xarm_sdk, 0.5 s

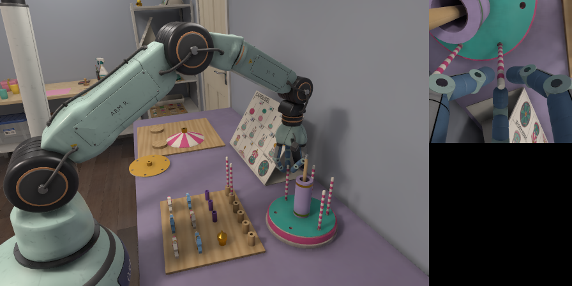R 607 118 165, -1 0 -100, -58 82 1, 16, tips 0 -16 146, 14 8 146, -14 8 146. Base. Camera 186 -549 616, 24 87 -42, 96 -29 -5
arm.set_servo_cartesian([606.8, 118.1, 164.9, 179.5, -0.4, -144.8])
arm.set_gripper_position(96)
arm.move_thumb(0.0, -16.0, 146.1)
arm.move_index(14.0, 8.0, 146.1)
arm.move_middle(-13.8, 8.0, 146.1)
base.move(0.0, 0.0, 0.0)

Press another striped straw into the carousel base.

arm.set_servo_cartesian([548.4, 146.4, 202.7, 180.0, 0.7, -145.5])
arm.set_gripper_position(104)
arm.move_thumb(0.0, -16.8, 146.2)
arm.move_index(14.0, 8.1, 146.2)
arm.move_middle(-13.6, 8.0, 145.8)
base.move(0.0, 0.1, 0.0)
